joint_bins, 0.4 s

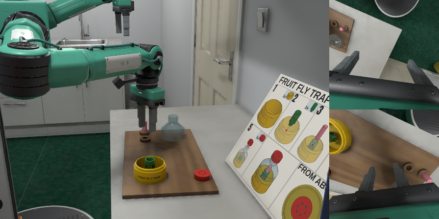R joints -32 85 26 126 83 -88 14, 390 -464 101, -1 -1 -100, -34 94 0, 41. L joints 111 8 -81 102 -67 97 -83, 417 -82 349, 0 0 -100, 0 100 0, 110. Torso joints 651. Camera 108 -1362 461, 34 89 -31, 94 -35 0

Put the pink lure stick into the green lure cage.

87 208 140 140 151 192 185 95 128 128 128 128 128 128 128 255 129
